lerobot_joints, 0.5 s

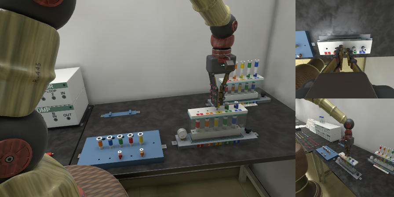R joints 67 28 25 73 0 53 -50, 297 -615 988, 0 0 -100, -29 -96 -1, 12. Torso joints 257. Base. Camera -278 -142 1352, 86 -28 -43, -35 -93 -9
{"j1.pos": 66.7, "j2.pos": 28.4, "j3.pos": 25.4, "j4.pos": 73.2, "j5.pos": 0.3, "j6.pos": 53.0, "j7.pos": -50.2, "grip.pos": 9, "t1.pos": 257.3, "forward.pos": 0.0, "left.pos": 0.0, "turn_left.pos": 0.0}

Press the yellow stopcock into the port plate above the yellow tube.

{"j1.pos": 66.7, "j2.pos": 29.1, "j3.pos": 25.8, "j4.pos": 73.1, "j5.pos": 0.3, "j6.pos": 51.9, "j7.pos": -50.2, "grip.pos": 0, "t1.pos": 257.3, "forward.pos": -0.1, "left.pos": -0.2, "turn_left.pos": 0.0}
